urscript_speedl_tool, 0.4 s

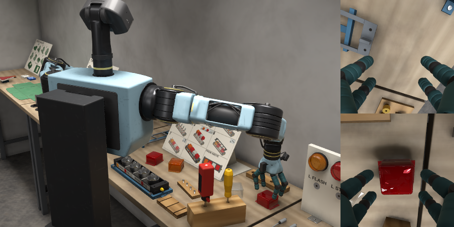R 362 746 1280, 0 100 0, 58 0 -82, 66, tips 19 -41 131, 19 41 131, -19 41 131, -19 -41 131. L -268 701 1769, 0 100 0, -53 0 -85, 66, tips 19 41 130, 19 -42 131, -19 -41 131, -19 41 131. Base. Camera 1666, 0 33 94, 100 1 0

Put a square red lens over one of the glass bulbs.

speedl(in_tool([-0.001, 0.000, 0.047, 0.00, 0.00, 0.00]), a=5) # right
rq_move(138) # right
set_thumb([0.000, 0.016, 0.001]) # right
set_index([0.000, -0.016, 0.000]) # right
set_middle([0.000, -0.015, 0.000]) # right
set_ring([0.000, 0.016, 0.000]) # right
speedl(in_tool([0.000, 0.000, 0.000, 0.00, 0.00, 0.00]), a=5) # left
rq_move(103) # left
set_thumb([0.000, 0.000, 0.000]) # left
set_index([0.000, 0.000, 0.000]) # left
set_middle([0.000, 0.000, 0.000]) # left
set_ring([0.000, 0.000, 0.000]) # left
set_base([0.000, 0.000, 0.000])
